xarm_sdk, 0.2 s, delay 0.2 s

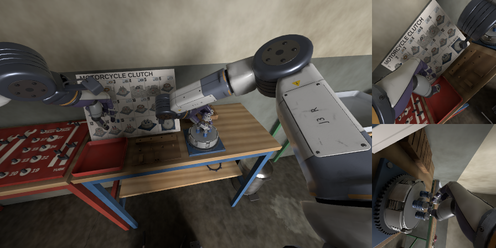R 534 -190 934, -36 -67 -64, 85 -53 8, 9, tips 15 30 125, 15 65 125, 6 44 74, -10 40 66, -22 39 60. L 497 177 1033, 0 0 -100, -97 26 0, 11, tips 15 -28 124, 15 -66 126, 7 -43 74, -10 -40 66, -22 -39 59. Base. Camera 133 -15 1306, 75 -13 -65, -18 -98 0
right.set_servo_cartesian([534.2, -189.8, 933.8, 172.9, 49.5, 52.7])
right.set_gripper_position(83)
right.move_thumb(15.1, 29.8, 124.7)
right.move_index(15.5, 64.9, 125.1)
right.move_middle(6.1, 43.6, 74.2)
right.move_ring(-9.8, 40.2, 66.0)
right.move_little(-21.6, 38.7, 59.6)
left.set_servo_cartesian([497.3, 176.5, 1032.8, -179.9, 0.1, -105.1])
left.set_gripper_position(100)
left.move_thumb(15.0, -28.3, 124.2)
left.move_index(15.4, -65.8, 125.7)
left.move_middle(6.7, -43.4, 73.9)
left.move_ring(-9.7, -40.4, 65.9)
left.move_little(-21.6, -38.9, 59.5)
base.move(0.0, 0.0, 0.0)

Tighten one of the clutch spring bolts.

right.set_servo_cartesian([534.1, -189.1, 947.0, 173.0, 49.5, 61.0])
right.set_gripper_position(93)
right.move_thumb(15.8, 29.2, 123.9)
right.move_index(15.5, 65.0, 125.0)
right.move_middle(6.0, 43.7, 74.4)
right.move_little(-21.4, 38.7, 59.7)
left.set_gripper_position(102)
left.move_thumb(15.0, -28.4, 124.2)
left.move_index(15.3, -65.6, 125.7)
left.move_middle(6.6, -43.5, 74.0)
left.move_ring(-9.7, -40.4, 66.0)
left.move_little(-20.7, -38.9, 59.6)
